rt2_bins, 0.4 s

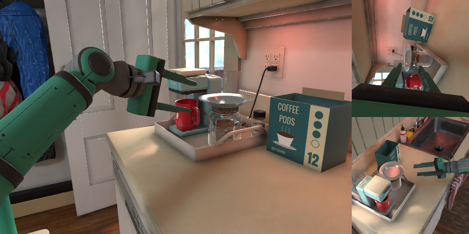R 120 670 193, -32 90 -31, 10 -29 -95, 60. Camera 700 381 318, -88 39 -27, 41 91 -3

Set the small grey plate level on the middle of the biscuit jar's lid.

0 130 122 130 128 128 128 136
